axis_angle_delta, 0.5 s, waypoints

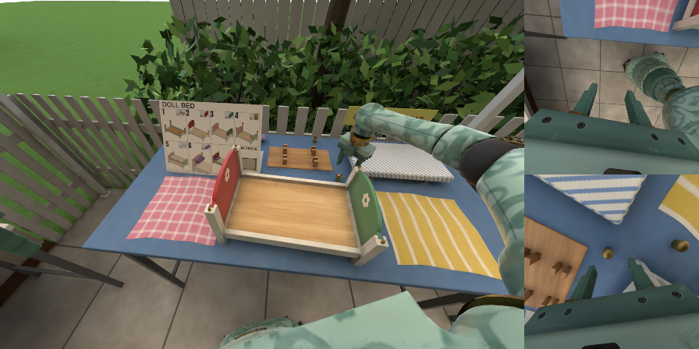R 543 -459 892, -1 0 -100, -93 -38 1, 55. L 338 333 1103, -1 1 -100, -48 -88 0, 50. Base. Head -14 47. Camera 143 -19 1375, 66 -16 -73, -24 -97 0

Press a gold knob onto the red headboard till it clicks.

right position: 0.6 -0.2 -1.6; rotation: 0.00 -0.02 -1.00 11.9
left position: 0.0 0.0 0.0
base: 0.0 0.0 0.0
